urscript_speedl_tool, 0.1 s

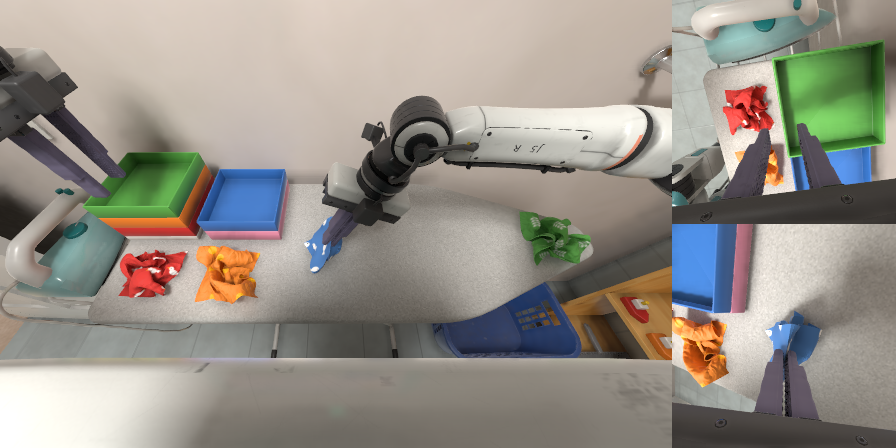R -11 388 237, -41 91 0, 91 41 0, 4. L -390 268 278, 0 100 0, 1 0 100, 36. Base. Head 0 55. Camera 1345, 0 82 57, 100 0 0

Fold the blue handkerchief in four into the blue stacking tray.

speedl(in_tool([-0.003, 0.075, 0.027, 0.06, -0.01, 0.00]), a=5) # right
rq_move(255) # right
speedl(in_tool([0.000, 0.000, 0.000, 0.00, 0.00, 0.00]), a=5) # left
rq_move(184) # left
set_base([0.000, 0.000, 0.00])
set_head([0.00, 0.00])
